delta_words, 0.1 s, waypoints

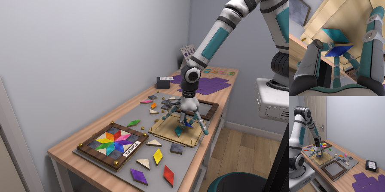R 191 456 701, 0 100 1, 60 0 80, 34, tips 0 -25 146, 107 -35 135, 16 22 147, -14 19 146, -109 -36 133. Base. Camera 520, -1 40 92, 100 3 0

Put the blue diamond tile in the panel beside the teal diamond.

R right 6 down 5 near 7 cw 4 tipright 1 close 1t500501500i503500498m499498499r500500500l500500500 B499500500
